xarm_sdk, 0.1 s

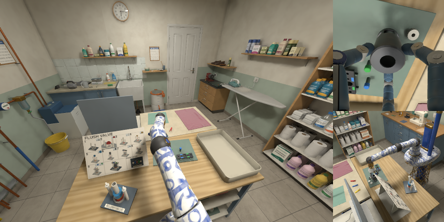R 697 -1 915, 0 0 -100, 90 -44 0, 52, tips 0 -35 147, 28 16 146, -30 17 146. Base. Camera 28 128 1624, 83 -22 -51, -25 -97 0
arm.set_servo_cartesian([697.3, -0.8, 915.0, 179.9, -0.1, 63.9])
arm.set_gripper_position(309)
arm.move_thumb(0.0, -34.5, 146.5)
arm.move_index(28.0, 16.2, 146.2)
arm.move_middle(-30.0, 17.3, 146.2)
base.move(0.0, 0.0, 0.0)

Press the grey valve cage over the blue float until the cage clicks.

arm.set_servo_cartesian([697.4, -0.7, 915.8, 179.9, -0.1, 63.9])
arm.set_gripper_position(212)
arm.move_thumb(0.0, 1.9, 127.8)
arm.move_index(-13.9, -8.2, 116.3)
arm.move_middle(12.5, -7.6, 116.4)
base.move(0.0, 0.1, 0.0)
